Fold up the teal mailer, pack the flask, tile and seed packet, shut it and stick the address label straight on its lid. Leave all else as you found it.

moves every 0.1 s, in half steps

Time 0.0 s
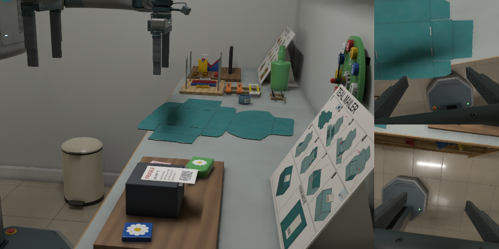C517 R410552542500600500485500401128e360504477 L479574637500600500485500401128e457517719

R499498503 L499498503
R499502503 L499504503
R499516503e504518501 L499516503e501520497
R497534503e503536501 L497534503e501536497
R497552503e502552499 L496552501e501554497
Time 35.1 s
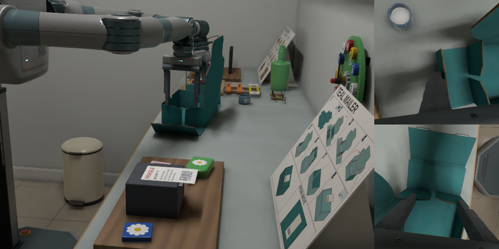C517 R497605637500600500403500524089e455535563 L524611718515596478476482405000e440544776

L488466464469504520500
L487466460465504522500
L489466457467504521500
L492476467476504516500
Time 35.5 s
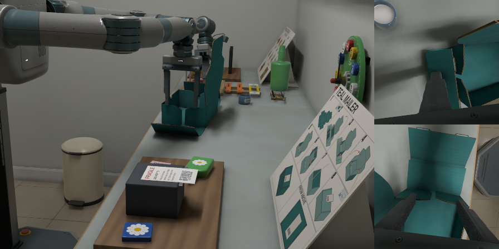C517 R497605637500600500403500524089e455535563 L522606712502592460478461411000e442545774

hold
L498494492
hold
hold
hold
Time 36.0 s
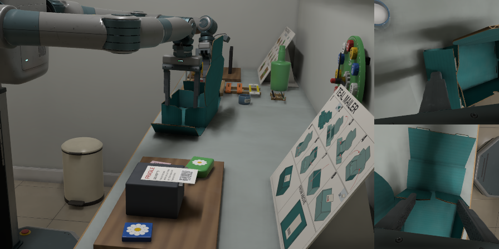C517 R497605637500600500403500524090e455535563 L522605710500590457478458412000e443546773

L499498498499500498540
L499498498500500500540
L499498496500500500540
L499500496500500500519
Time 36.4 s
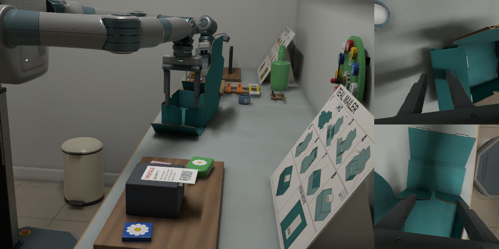C517 R497605637500600500403500524090e455535563 L522605710500590456478458412042e443546773

hold
hold
L496498487500502506500
L489496466497508518500
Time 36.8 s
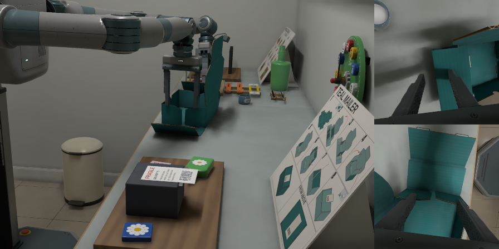C517 R497605637500600500403500524090e455535563 L522605710499590456478457412052e444546773

L484496444497510522500
L481496435495508516500
L481500433
L480504431
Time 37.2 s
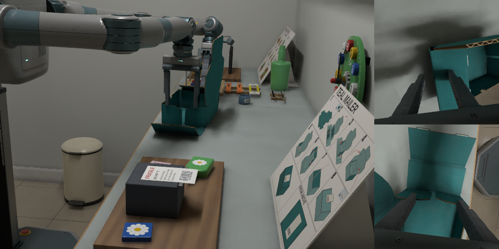C517 R497605637500600500403500524089e455535563 L519604701488588454478453415052e449547766

L483506440498500501500
L488504462
hold
L496500495
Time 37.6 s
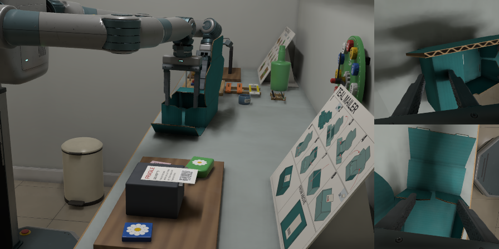C517 R497605637500600500403500524090e455535563 L517605693488588453478452415052e450548765

hold
hold
L497500499500500500478
hold
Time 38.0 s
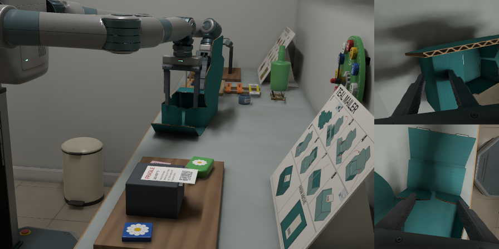C517 R497605637500600500403500524089e455535563 L517605693488587453478452415042e450548765

hold
hold
L499502496502500499500
L495510491516500497500
L493522483531500492500e520480479
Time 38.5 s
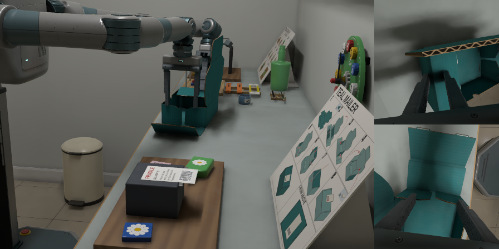C517 R497605637500600500403500524089e455535563 L517605693489588455478453414031e450548765

L493536483547500489500
L494548489556500486500
L497558490561500487500
L498562494560500485500
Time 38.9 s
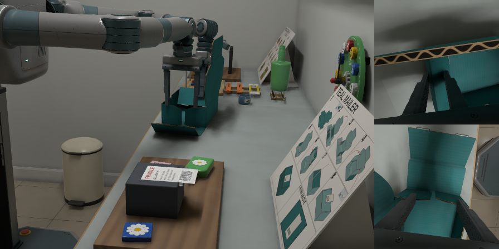C517 R497605637500600500403500524090e455535563 L517611692496599484476483404031e455543759

L501558504551500488500
L503548510539500490500
L502536512
L501526508
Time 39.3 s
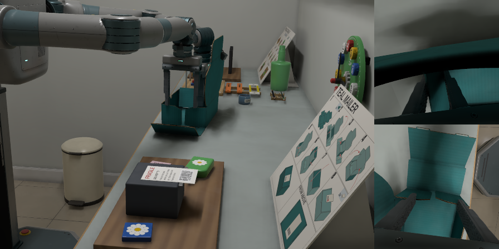C517 R497605637500600500403500524089e455535563 L517618693502600508476509403032e460543751

L499516504504500499500
L499510503
hold
hold
